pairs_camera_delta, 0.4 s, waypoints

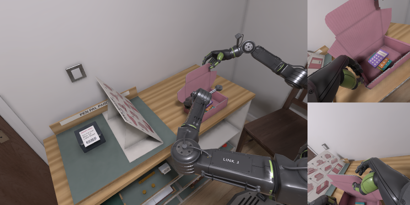R 302 -206 1022, -66 75 0, -56 -49 67, 29, tips 15 25 125, 24 69 125, 7 69 125, -10 40 66, -21 39 59. L 232 41 985, 30 66 69, 42 56 -71, 9, tips 15 -35 124, 24 -59 125, 6 -59 125, -10 -40 66, -22 -39 60. Base. Camera 785, -12 -75 -66

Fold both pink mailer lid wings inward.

R: position x=+0 y=+0 z=+0 grip=-15 thumb thumb_x=+0 thumb_y=+9 thumb_z=+0 index index_x=+0 index_y=-9 index_z=+0 middle middle_x=+0 middle_y=-8 middle_z=+0 ring ring_x=+0 ring_y=+0 ring_z=+0 little little_x=+0 little_y=+0 little_z=+0 | L: position x=+1 y=+4 z=+2 rotation rx=-0.3 ry=+0.1 rz=+0.0 grip=+8 thumb thumb_x=-1 thumb_y=+5 thumb_z=+1 index index_x=+0 index_y=+0 index_z=+1 middle middle_x=+0 middle_y=-6 middle_z=+3 ring ring_x=+0 ring_y=+0 ring_z=+1 little little_x=+0 little_y=+0 little_z=+0 | base forward=+0 left=+0 turn_left=+0.0
